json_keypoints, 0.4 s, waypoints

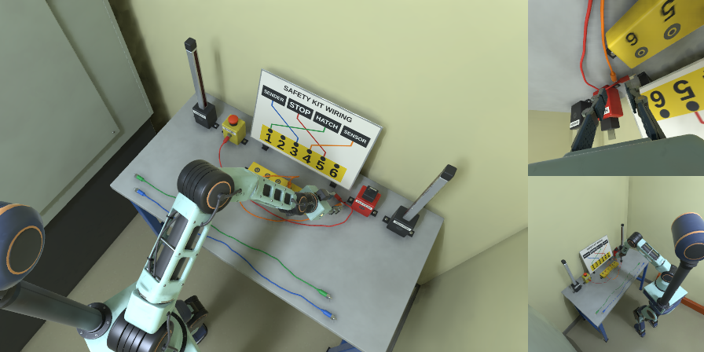R 703 68 894, 66 -6 -75, 9 100 0, 42. Base. Camera 197 -212 2088, 28 37 -89, 81 -58 1
{"arm": {"points": [624.6, 74.9, 984.3, 700.5, 37.4, 893.8, 706.0, 98.9, 893.9]}, "base": [0.0, 0.0, 0.000]}

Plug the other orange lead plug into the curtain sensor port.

{"arm": {"points": [630.0, 76.1, 975.7, 706.0, 43.2, 885.4, 711.2, 92.7, 885.4]}, "base": [-0.1, 0.1, 0.000]}
